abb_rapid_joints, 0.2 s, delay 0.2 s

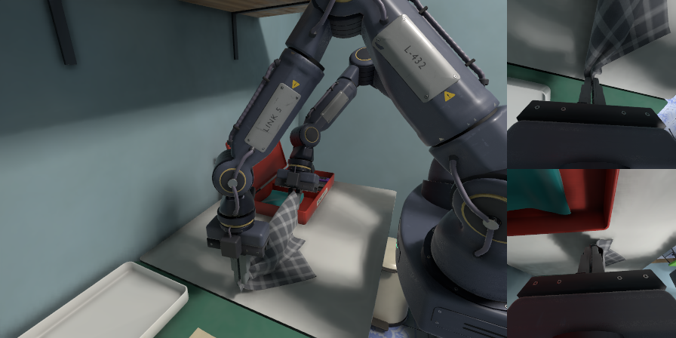R joints 17 58 38 105 -45 31 -46, 441 5 54, -2 50 -87, -100 -3 0, 2. L joints -26 49 -49 107 27 35 68, 442 263 53, -1 0 -100, -99 -17 1, 3. Torso joints 536. Base. Camera 190 630 451, 47 -81 -36, -87 -49 -4
T_ROB_R: MoveAbsJ [16.8,58.4,37.6,104.9,-45.3,31.0,-45.7], vmax, fine, tool0;
T_ROB_R: g_MoveTo 2.0;
T_ROB_L: MoveAbsJ [-26.2,49.0,-48.8,107.3,26.9,35.0,67.9], vmax, fine, tool0;
T_ROB_L: g_MoveTo 2.9;
Set_torso [536.3];
Set_base [0.0,0.0,0.0];

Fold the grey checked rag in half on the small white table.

T_ROB_R: MoveAbsJ [17.5,64.7,38.0,96.3,-46.5,34.3,-49.4], vmax, fine, tool0;
T_ROB_R: g_MoveTo 0.0;
T_ROB_L: MoveAbsJ [-21.5,54.8,-45.3,100.6,29.1,34.5,68.0], vmax, fine, tool0;
T_ROB_L: g_MoveTo 29.9;
Set_base [0.0,-0.1,0.0];
